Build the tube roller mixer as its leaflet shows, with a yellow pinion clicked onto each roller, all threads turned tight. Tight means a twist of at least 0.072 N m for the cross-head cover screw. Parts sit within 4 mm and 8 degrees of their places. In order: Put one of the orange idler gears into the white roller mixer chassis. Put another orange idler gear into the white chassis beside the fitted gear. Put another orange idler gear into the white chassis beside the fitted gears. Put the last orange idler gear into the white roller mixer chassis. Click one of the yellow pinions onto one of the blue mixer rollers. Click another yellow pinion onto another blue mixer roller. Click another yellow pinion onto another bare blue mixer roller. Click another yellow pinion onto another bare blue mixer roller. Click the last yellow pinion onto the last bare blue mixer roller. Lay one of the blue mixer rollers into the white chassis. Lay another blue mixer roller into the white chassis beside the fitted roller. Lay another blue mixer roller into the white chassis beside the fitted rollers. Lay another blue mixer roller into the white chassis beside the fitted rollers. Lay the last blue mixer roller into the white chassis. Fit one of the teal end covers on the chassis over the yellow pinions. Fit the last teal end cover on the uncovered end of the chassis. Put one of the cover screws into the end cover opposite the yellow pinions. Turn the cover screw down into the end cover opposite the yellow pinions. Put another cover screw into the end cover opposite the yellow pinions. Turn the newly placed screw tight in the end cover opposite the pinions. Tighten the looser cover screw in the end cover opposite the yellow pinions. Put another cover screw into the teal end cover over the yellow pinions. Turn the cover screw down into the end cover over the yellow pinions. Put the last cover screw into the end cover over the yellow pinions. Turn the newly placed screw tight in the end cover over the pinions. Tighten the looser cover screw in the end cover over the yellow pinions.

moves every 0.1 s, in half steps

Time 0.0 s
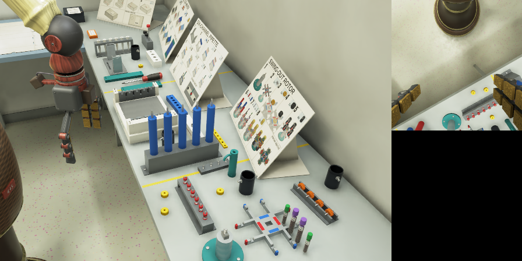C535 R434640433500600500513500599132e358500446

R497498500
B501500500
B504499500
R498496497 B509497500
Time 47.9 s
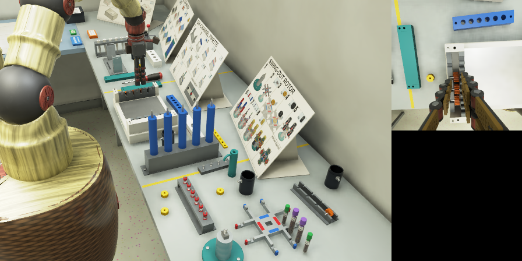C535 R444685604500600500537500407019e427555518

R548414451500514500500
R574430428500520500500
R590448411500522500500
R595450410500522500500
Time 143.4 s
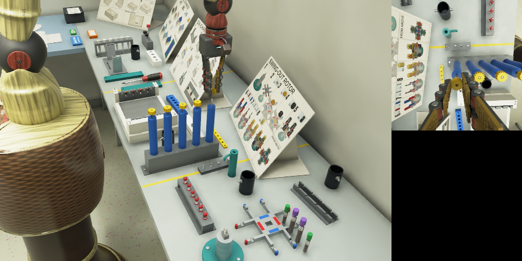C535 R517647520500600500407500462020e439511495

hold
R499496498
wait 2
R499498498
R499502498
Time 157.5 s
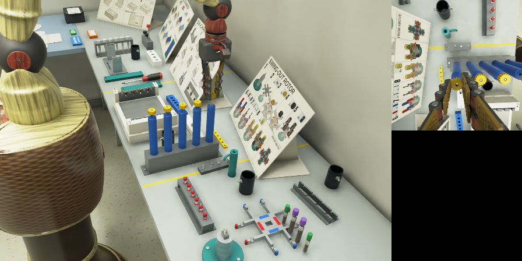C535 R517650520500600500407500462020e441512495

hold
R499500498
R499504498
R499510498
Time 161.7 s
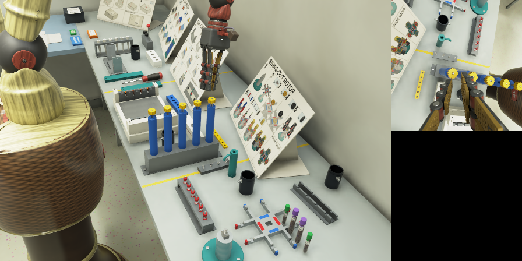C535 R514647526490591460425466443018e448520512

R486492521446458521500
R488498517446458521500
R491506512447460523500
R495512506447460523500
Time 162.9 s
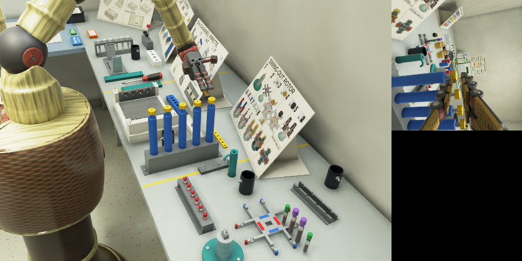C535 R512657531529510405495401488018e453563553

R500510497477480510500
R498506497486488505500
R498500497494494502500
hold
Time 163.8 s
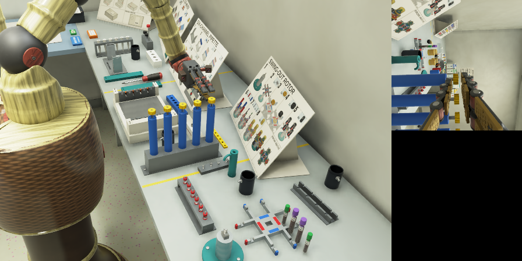C535 R513659530538500407500400500018e453567554

R508498474
R507496480
R503496485
R503496490
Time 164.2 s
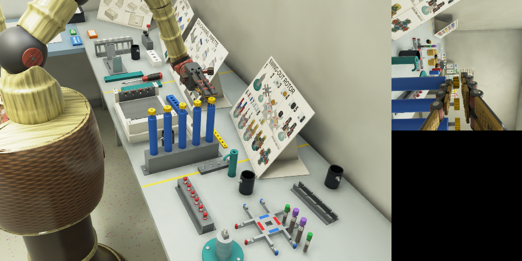C535 R515659526538500407500400500018e454566552

hold
hold
R498498497500500500491
hold
hold
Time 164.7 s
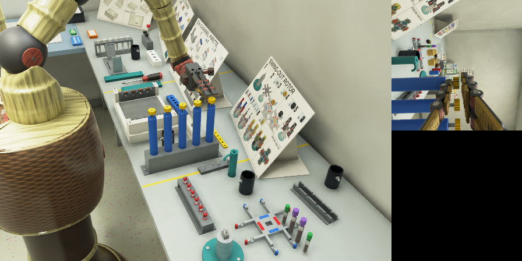C535 R515659525538500407500400500018e454566552

hold
hold
hold
hold
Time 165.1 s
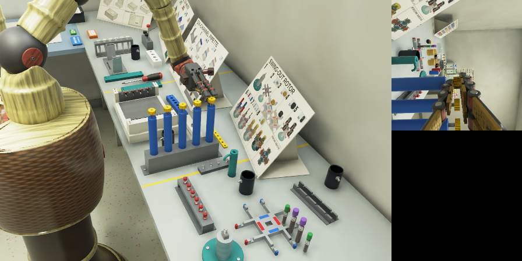C535 R515659525538500407500400500012e454566552

R498496497500500500496
hold
hold
hold
R500486497
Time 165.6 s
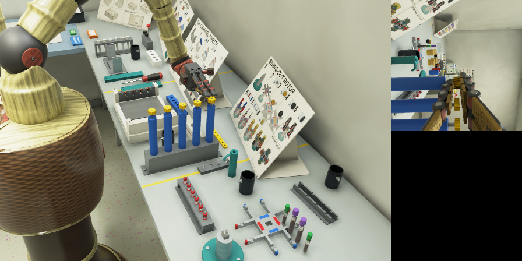C535 R515659525538500407501400500011e454566552

R500474497502500499500
R500462497504500492500
R498458497510500480500
R498468497521500451500
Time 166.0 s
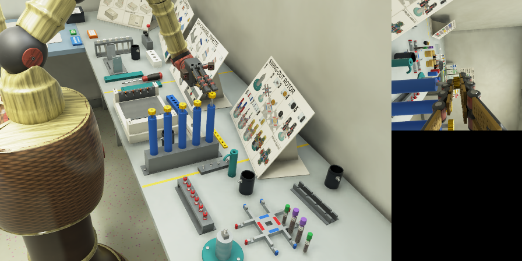C535 R515653525538500407495400498011e453561551

R498484497532500423500
R499496498538502405500
R500498497540502401500
R500496497540500401500
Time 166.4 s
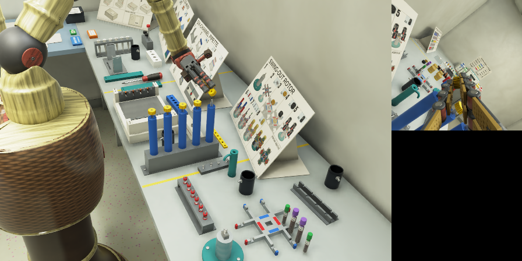C535 R515652525537500407441423476011e452561550

R498496494540500401500
R498494497540500401500
R499494498540500401500
R499496498540500401500
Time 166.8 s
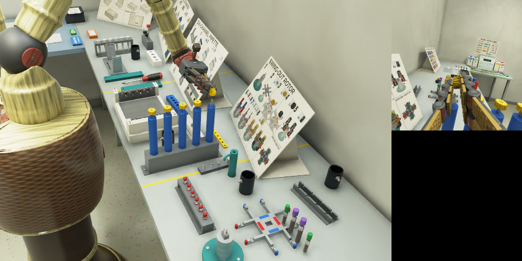C535 R515651525537500407408486463011e451562548

R499498498542498400500
R498498497542498400500
R498498497543500402500
R499498496541500403500
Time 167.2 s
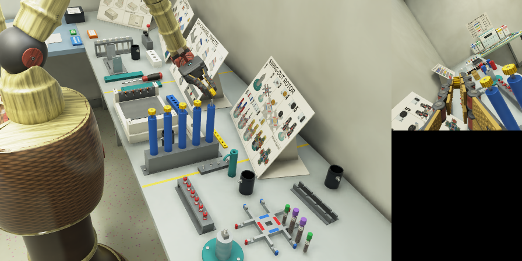C535 R515651525538500407423556469011e450562547

R500498497541500403500
R499498496538500405500
R499498498537500411500
R498504497531500428500
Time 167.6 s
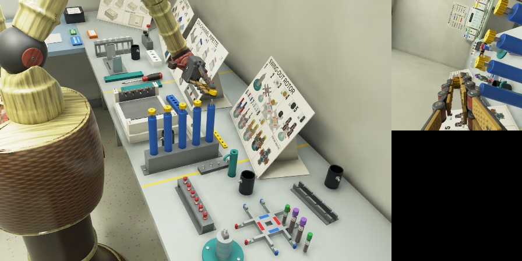C535 R515652525538500407475596490011e449564546

R499506498523500447500
R498512497512500473500
R499514496504500489500
R499510496
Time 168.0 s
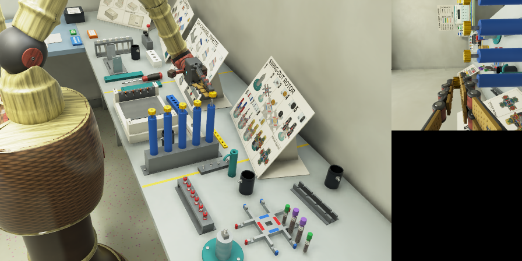C535 R515654525537500407499600500011e449566546

hold
hold
hold
R498498497
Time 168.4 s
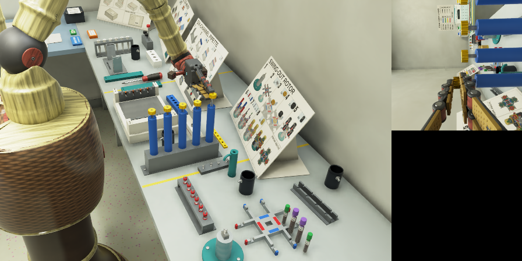C535 R515655525537500407499600500011e449567546

hold
hold
R496498498
R495502496
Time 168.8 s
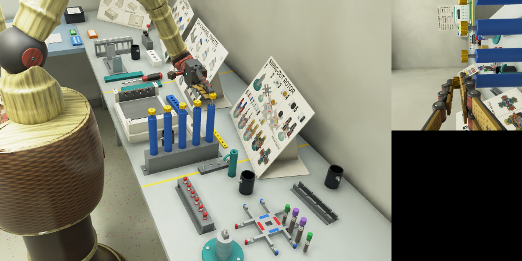C535 R515655525537500407499600500011e449567546

R495506496
R498508497
R499508498
R499508498
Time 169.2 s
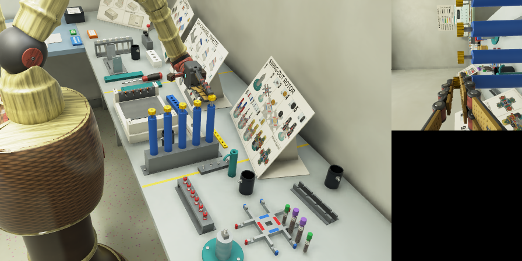C535 R514657525537500407499600500011e449569547

R498510497
R498508497
hold
hold
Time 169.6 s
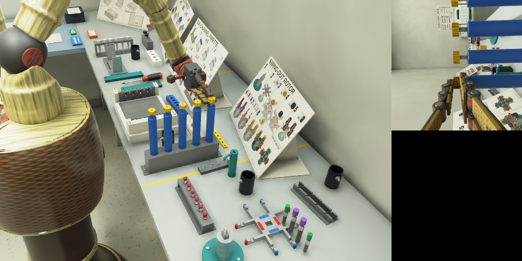C535 R514659525537500407499600499011e450570547

hold
R499500496
R499502496
R499506496
R498508497
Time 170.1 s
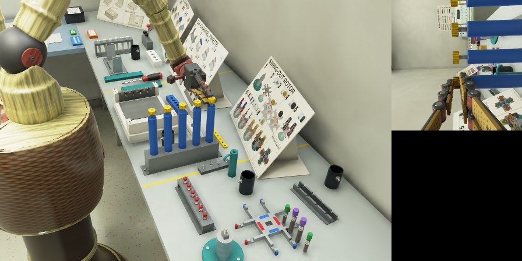C535 R514659525537499407500600499011e450571547

R498512497
R499514496
R499516496
R500520493
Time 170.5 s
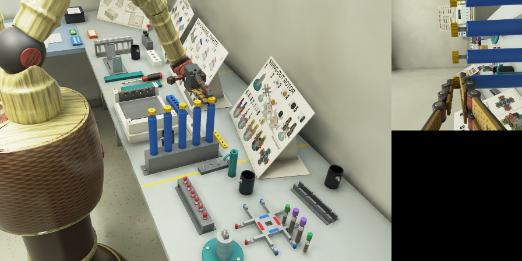C535 R514660526537498407501600498011e450572548

R498522494
R500498497501500502500
R499498496505500504500
hold
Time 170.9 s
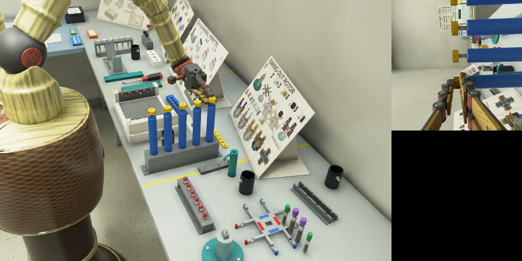C535 R515659526537499407500600498011e450572548

R495498494503500500500
hold
hold
R498496497
hold
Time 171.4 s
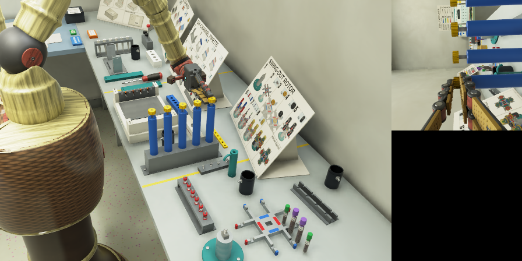C535 R514659526538499407500600499011e450571548

hold
hold
R498496497500500500510
R498496497500500500504
hold
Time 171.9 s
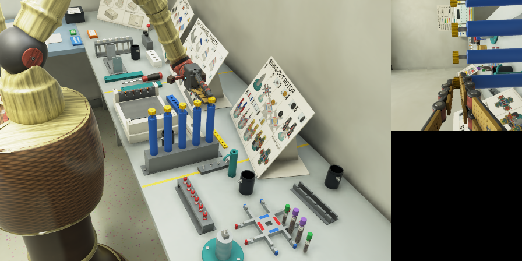C535 R514659526538499407500600499011e450571548

hold
hold
R496498505
R491498514501500502500
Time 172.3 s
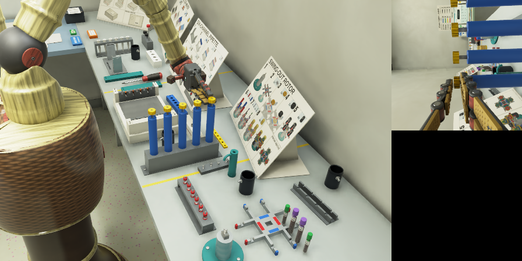C535 R514659526538499407500600499016e450571548

R485490527508506504500
R483478533514514505500
R489460521526526508500
R496450498537538512525
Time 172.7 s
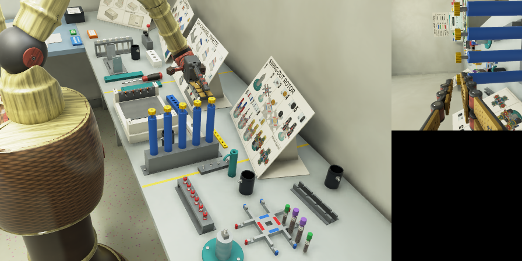C535 R511656532529508405497600508016e448567549

R507446472547548515500
R513454457548550516500
R517462447548550516500
R519468443547550515500
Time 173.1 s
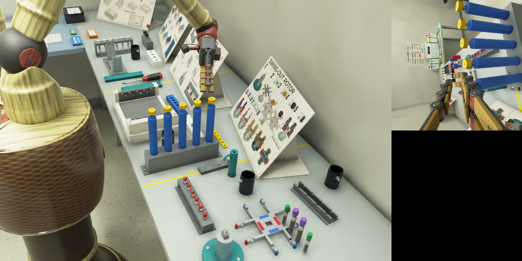C535 R513648525496540408494592540020e454552536

R521470441547550515500
R519472440547550515500
R519470440547550515500
R519470440545550516500
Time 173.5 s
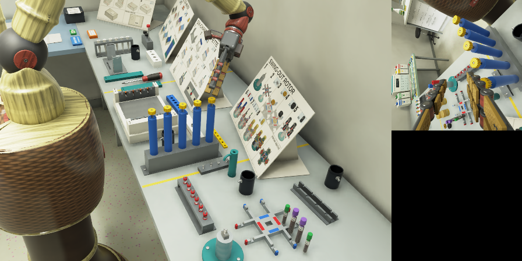C535 R518642514463564432505574567041e463544518

R519478445545548516500
R516486452545548516500
R511504461545548516500
R508518471547548515500
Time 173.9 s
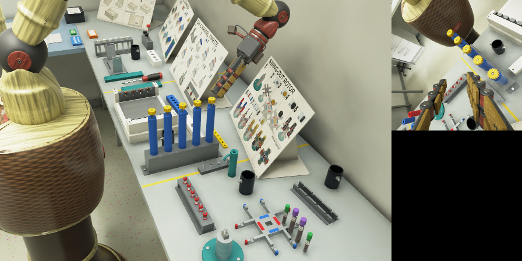C535 R521640505439574471523551583041e471543500

R504534482545548516500
R501542489545550516500
R499552496545550516500
R497560500547548515500
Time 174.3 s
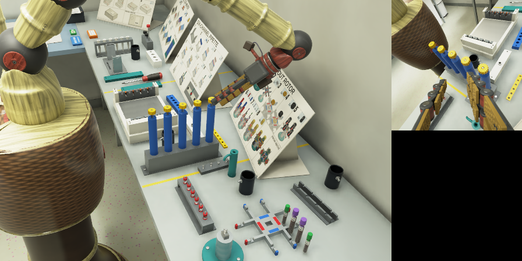C535 R523648502429568517547528583041e478551484

R495564504547548515500
R495568506547548515500
R495568506545550516500
R495568506545550516500
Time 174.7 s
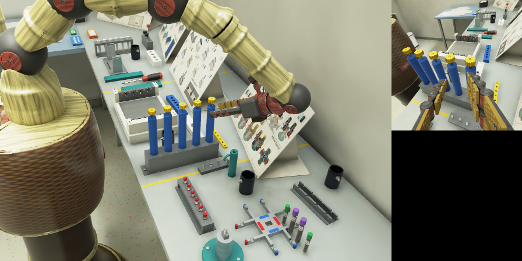C535 R523661503436549559571510570041e483564469

R495564506544548514500
R495560506541544514500
R495552506534536512500
R495542506529530511500
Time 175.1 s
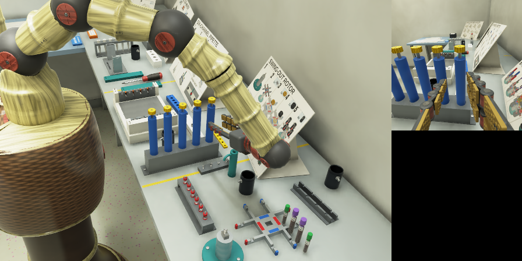C535 R523673503454523586588500547041e485579458

R493528508519520508500
R494516505511514504500
R495506504506508501500
hold
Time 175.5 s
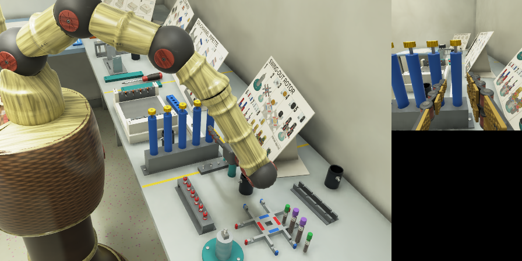C535 R523678504463513592593499537041e485586455

R496498501500500500500
R498496501
hold
hold
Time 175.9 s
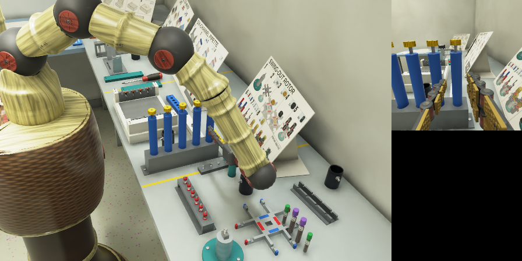C535 R523678504463512592593499537041e485586455

hold
R495496504
R494496505
hold
hold
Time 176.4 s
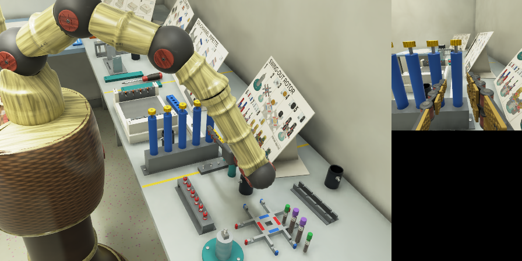C535 R523678504463512592593499537041e485586455

hold
R492498516
R486498534497500500500
R476500551
R476500554
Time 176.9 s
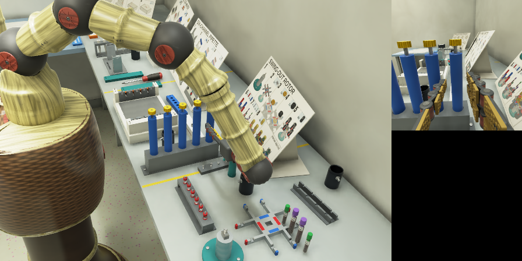C535 R521678510463513592593500537041e485584458

R480502543
R488500527
R493498510
hold
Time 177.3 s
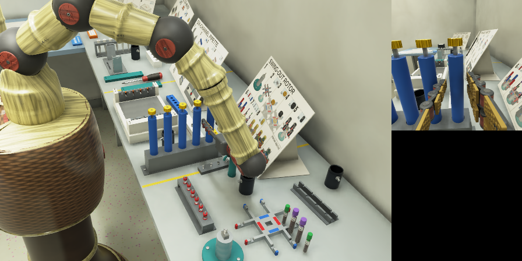C535 R518679516463514592593500537041e485583462

hold
R498496501499500498478
hold
hold
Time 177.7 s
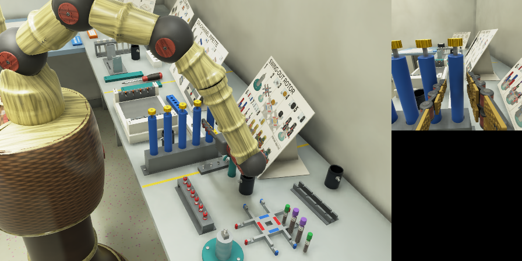C535 R518679516463514592593499537041e484582462

hold
hold
hold
hold
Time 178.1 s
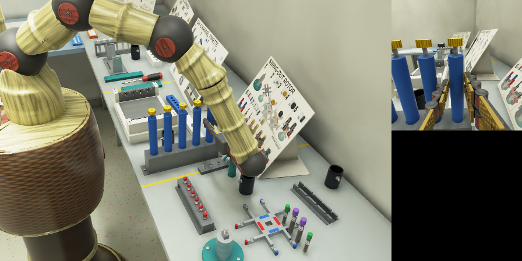C535 R518679516463514592593499537028e484582462

hold
hold
hold
hold
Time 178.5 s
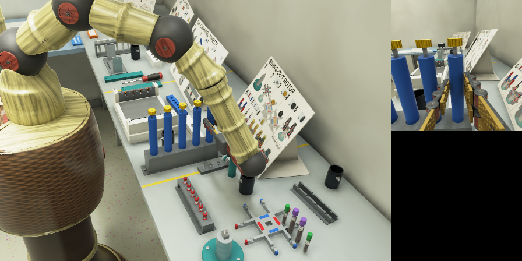C535 R518679516463514592593499537027e484582462

hold
R497480502
R497458502
R498426501
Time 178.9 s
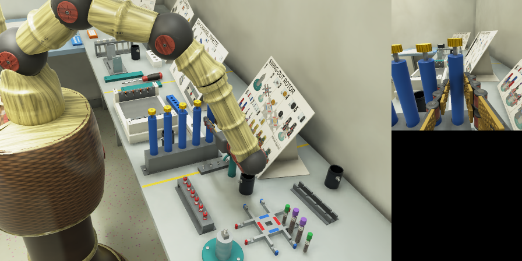C535 R518676516464514592593500537026e484579462

R497408500e482442503
R500408500e479448506
R498424501
R498446501
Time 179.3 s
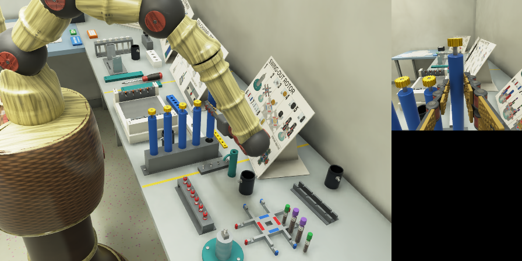C535 R518659516464515592593499537026e479566463

R498464501
R498482501
hold
hold
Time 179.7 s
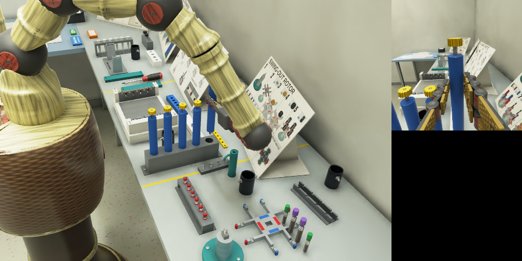C535 R519655516463514592593500537026e478563463

R496478501
R497456502
R494422512497498500500
R490406530490494500500
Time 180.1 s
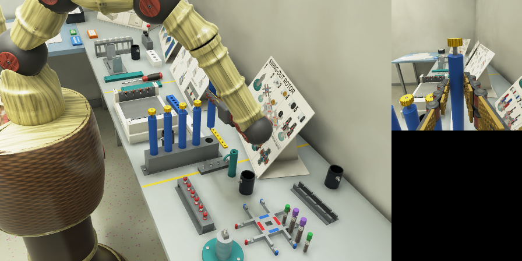C535 R518648517463514592593500537026e476558464

R483420566477490500500
R475458599463484501500
R468500620457482500500
R469524624454482500500
